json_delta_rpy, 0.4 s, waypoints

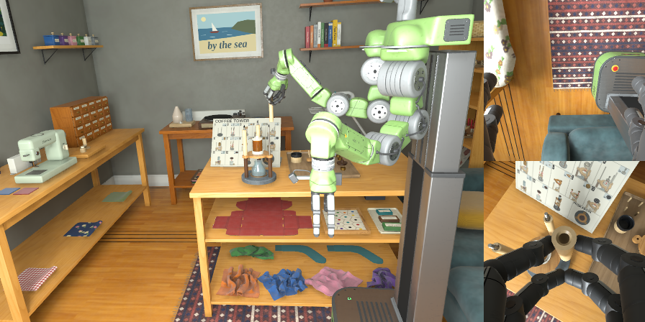R 511 -405 419, 31 -49 -81, -84 -54 1, 14, tips 18 -14 146, 18 16 146, -18 6 143, -18 -5 143. L 325 476 218, 1 0 -100, 0 -100 0, 126, tips 18 74 147, 18 -74 147, -18 -74 147, -18 74 147. Base. Camera 394 1386 685, 15 -94 -31, -99 -14 -5

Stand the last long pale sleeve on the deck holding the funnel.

{"right": {"position": {"x": 9.1, "y": 49.9, "z": 7.6}, "rotation": {"roll": 0.3, "pitch": 0.2, "yaw": 0.1}, "grip": 0.00, "thumb": {"thumb_x": 0.0, "thumb_y": 14.7, "thumb_z": -6.1}, "index": {"index_x": 0.0, "index_y": -20.4, "index_z": -8.3}, "middle": {"middle_x": 0.0, "middle_y": -10.7, "middle_z": -6.2}, "ring": {"ring_x": 0.0, "ring_y": 11.6, "ring_z": -5.5}}, "left": {"position": {"x": 0.0, "y": -0.2, "z": 0.1}}}
